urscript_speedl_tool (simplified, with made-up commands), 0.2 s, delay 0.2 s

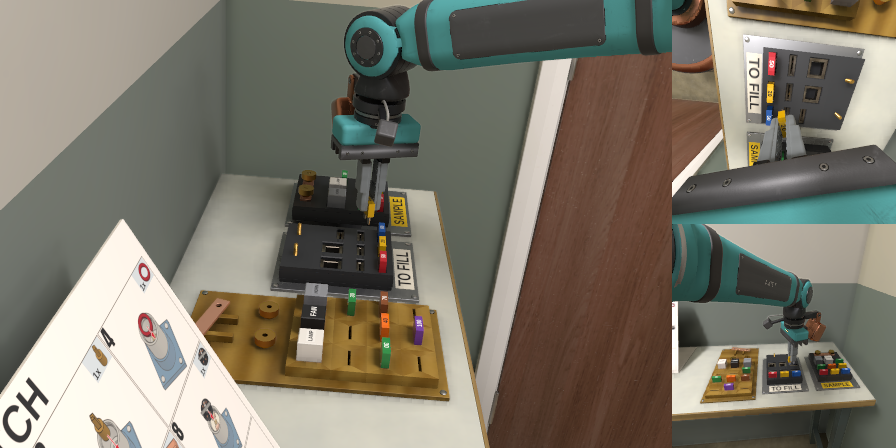R 78 426 896, 0 100 0, -96 0 -29, 8. Camera 521, 3 46 89, 100 -7 0

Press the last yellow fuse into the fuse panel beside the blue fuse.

speedl(in_tool([-0.003, 0.003, 0.063, 0.00, -0.01, 0.10]), a=5)
rq_move(255)
